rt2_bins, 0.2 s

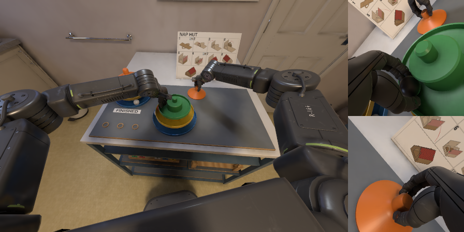R 682 -281 57, 0 0 -100, 100 -7 0, 26, tips 12 20 104, 20 58 105, 5 58 105, -8 33 56, -18 33 50. L 537 -44 119, 0 0 -100, -89 45 0, 31, tips 13 -17 104, 20 -60 105, 6 -59 105, -8 -36 48, -18 -35 44. Base. Head -11 52. Camera 129 -16 526, 61 -12 -79, -20 -98 0

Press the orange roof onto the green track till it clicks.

0 128 127 131 128 128 128 224 128 128 128 128 129 128 128 130 128 128 128 128 128 128 128 129 131 140 128 128 129 141 128 131 128 128 124 128 128 124 128 128 128 128 128 128 128 128 128 128 128 128
